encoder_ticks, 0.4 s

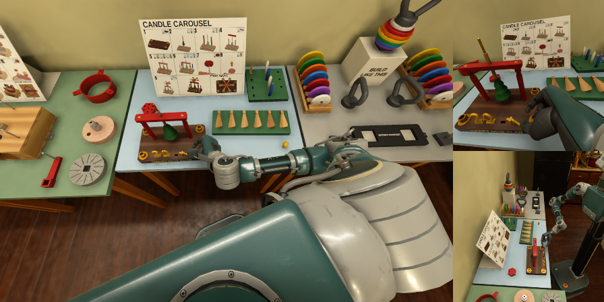R joints 18 44 -72 127 -22 -70 133, 409 -26 903, 37 56 -74, 83 -55 0, 8, tips 15 31 124, 16 64 126, 7 44 74, -10 41 66, -22 39 60. Torso joints 801. Base. Camera 107 -28 1500, 38 -16 -91, -40 -92 0
2258,2554,1228,3491,1803,1247,3561,8,15,31,124,16,64,126,7,44,74,-10,41,66,-22,39,60,801,0,0,2048

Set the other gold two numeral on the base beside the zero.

2256,2530,1223,3451,1798,1261,3554,8,15,30,124,16,64,126,7,44,74,-10,41,66,-22,39,60,801,0,0,2048
